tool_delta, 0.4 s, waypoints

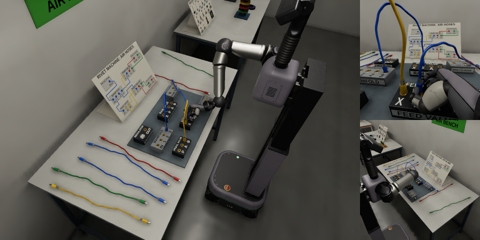R 88 1067 936, -51 64 -57, -78 -7 62, 3, tips 21 30 87, 16 53 92, 6 38 52, -9 37 47. Base. Camera 1118, 3 76 65, 100 -4 0

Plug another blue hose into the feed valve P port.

R488490472490500488512t494490503i498507499m500498507r501497506 B500500500
